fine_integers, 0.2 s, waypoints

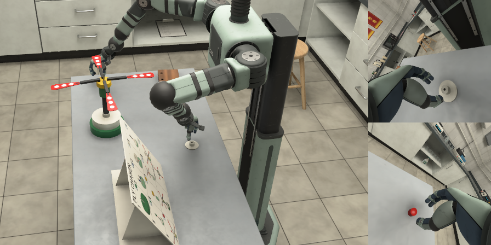R 538 -511 55, -1 0 -100, 85 -53 -1, 38, tips 12 14 104, 20 65 105, 6 64 105, -8 33 55. L 201 4 58, 0 0 -100, 54 84 0, 40, tips 13 -13 105, 20 -66 105, 5 -66 105, -8 -34 55. Base. Camera 588 1469 1292, -19 -77 -61, -98 21 4
53801,-51147,5455,-27439,-15147,68,3792,1237,1399,10442,2009,6496,10543,574,6406,10522,-793,3350,5545,20124,366,5782,-8802,-30155,-43,3993,1257,-1330,10458,1963,-6571,10527,532,-6597,10541,-818,-3358,5517,0,0,0

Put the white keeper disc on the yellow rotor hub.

53762,-51077,5527,-27441,-15147,70,3829,1251,1325,10431,2013,6513,10545,571,6367,10456,-791,3349,5555,19341,530,2782,-8803,-30153,-47,3997,1272,-1325,10463,1964,-6620,10546,532,-6609,10545,-816,-3359,5507,0,12,-4
